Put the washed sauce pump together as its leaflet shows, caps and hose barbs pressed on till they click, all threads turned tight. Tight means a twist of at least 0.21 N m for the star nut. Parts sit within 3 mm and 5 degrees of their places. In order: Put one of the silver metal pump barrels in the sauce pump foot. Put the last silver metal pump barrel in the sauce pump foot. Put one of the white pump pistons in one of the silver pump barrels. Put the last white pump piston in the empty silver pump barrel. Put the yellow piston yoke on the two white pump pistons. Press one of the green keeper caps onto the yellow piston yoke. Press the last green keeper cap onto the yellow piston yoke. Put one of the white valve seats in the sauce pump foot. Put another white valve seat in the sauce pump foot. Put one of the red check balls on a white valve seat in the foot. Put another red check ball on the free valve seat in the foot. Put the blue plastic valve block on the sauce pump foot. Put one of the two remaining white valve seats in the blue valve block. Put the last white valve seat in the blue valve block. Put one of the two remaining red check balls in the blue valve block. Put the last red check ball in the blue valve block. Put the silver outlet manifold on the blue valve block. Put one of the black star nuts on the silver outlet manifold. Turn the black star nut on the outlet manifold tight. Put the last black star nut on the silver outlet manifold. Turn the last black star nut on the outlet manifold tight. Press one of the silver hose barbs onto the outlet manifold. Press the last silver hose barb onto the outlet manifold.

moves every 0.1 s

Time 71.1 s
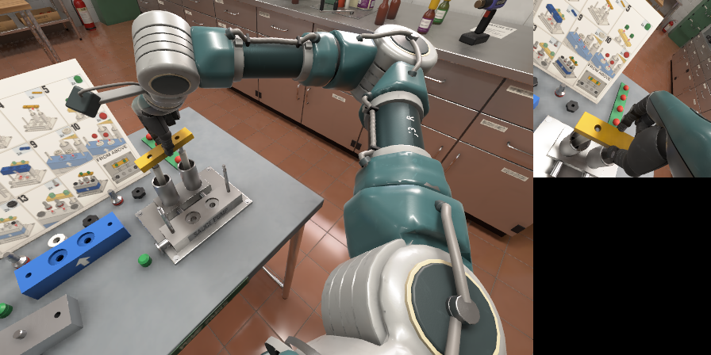C549 R449579345501600502432499573011t517529624i517566625m506545563r490543556l478541551e546542346 E453549

R500500498500501500500
R500501498
R500503498
R500504499
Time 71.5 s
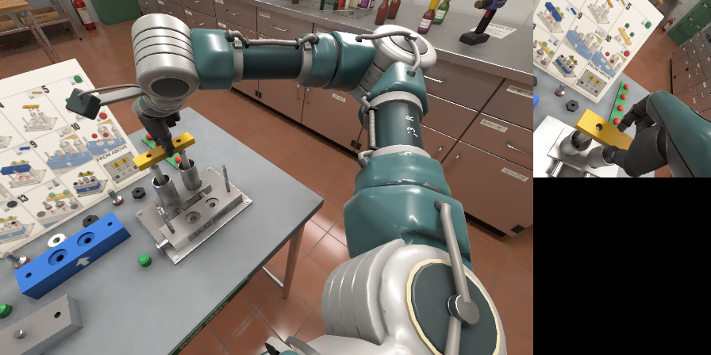C549 R449580345501600502432499573011t517529624i517566625m506545563r490543556l478541551e546542346 E453549

R500503499
R500503498
R500504498
R500504499
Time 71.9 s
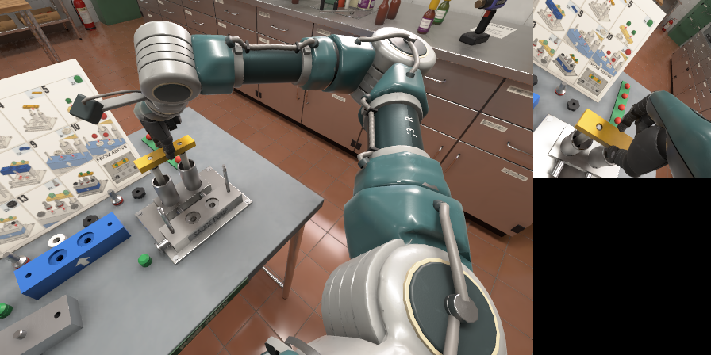C549 R449582345501600502432499573011t517529624i517566625m506545563r490543556l478541551e546543346 E453549

R500503499
R500503498
R500503498
R500504499
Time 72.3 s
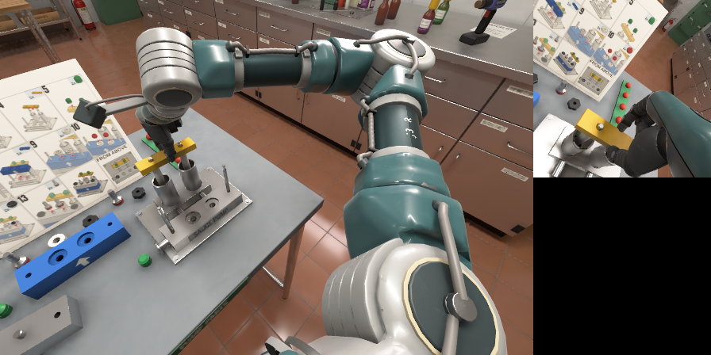C549 R449583345501600502432499573011t517529624i517566625m506545563r490543556l478541551e547544346 E453549

R500503499
hold
hold
Rt503521493i502479492
Rt500504499i500496499
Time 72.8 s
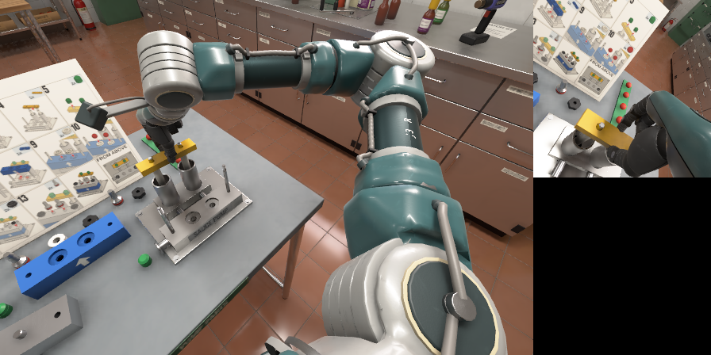C549 R449584345500600502432499573011t517529624i516566625m506545563r490543556l478541551e547544346 E453549

Rt500499500i500501500
Rt500499500i501501500
Rt500498500i500501500
Rt500498500i500502500
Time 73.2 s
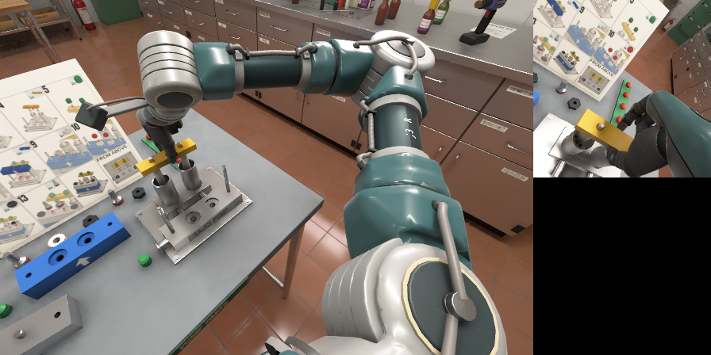C549 R449584345501600502432499573015t517527624i517568626m506545563r490543556l478541551e547544346 E453549

R500500498t500492500i500506500m500499503r500498502l500499502
Rt499494500i499506500m500499507r500499503l501497503
Rt499496500i499503500m500498507r500498507l500498505
Ri499500500m500500506
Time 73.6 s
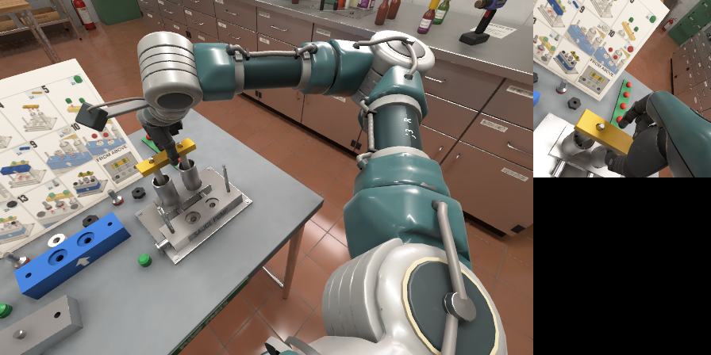C549 R449584345501600502432499573023t516520624i516574626m506543569r490541559l479539554e547544346 E453549

R500496498t499500500m500500504r500499503l500500502
R499489496m500501503r500500502l501500502
R497481490t500501500i500499500m500500502r500500502
R494477477502499498500t500501500
